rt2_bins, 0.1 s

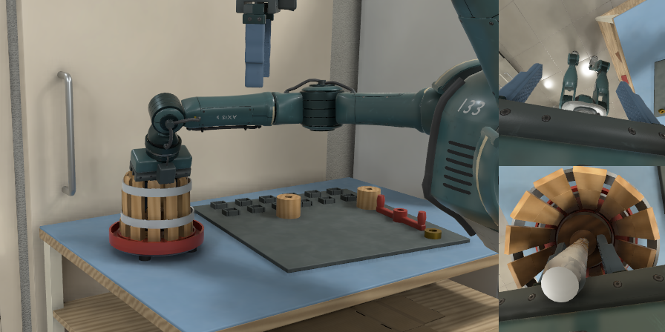R 635 -382 98, 17 -34 -92, -87 -48 2, 44. L 397 125 415, 0 0 -100, 0 -100 0, 110. Base. Camera 326 1071 508, 8 -97 -22, -100 -9 2

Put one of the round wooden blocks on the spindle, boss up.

0 128 128 133 128 128 128 152 128 128 128 128 128 128 0 128 128 128
